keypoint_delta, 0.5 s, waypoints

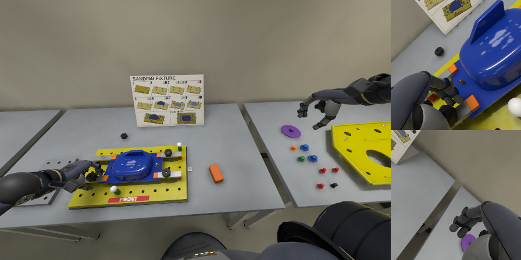R 381 297 333, 0 100 0, -15 0 99, 44, tips 15 17 124, 24 77 125, 6 76 125, -10 40 66, -21 39 60. L -395 511 220, 0 100 0, -2 0 -100, 42, tips 15 -19 124, 24 -74 125, 7 -78 126, -10 -40 66, -21 -39 59. Base. Head -14 46. Camera 599, 0 72 69, 100 0 0

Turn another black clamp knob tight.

R500499499499501504501501495t500499500i500500500m500501500r500499499l500500500 L484501475499500504499501494t500500500i500501500m499511498r500500500l500500500 B500500500 E501500
